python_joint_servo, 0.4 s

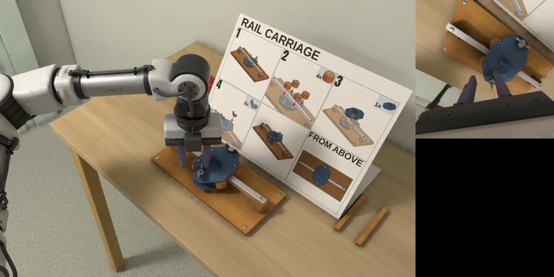R joints -63 99 79 108 -102 -98 83, 702 65 81, 0 0 -100, 77 -64 1, 38. Torso joints 505. Base. Camera 334 -392 748, 47 52 -71, 75 -66 0
arm.servo_j([-1.098, 1.723, 1.374, 1.881, -1.777, -1.704, 1.453])
arm.gripper.move(0.038)
torso.move(0.505)
base.move(0.000, 0.000, 0.000)

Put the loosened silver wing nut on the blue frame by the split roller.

arm.servo_j([-1.061, 1.714, 1.386, 1.909, -1.764, -1.694, 1.392])
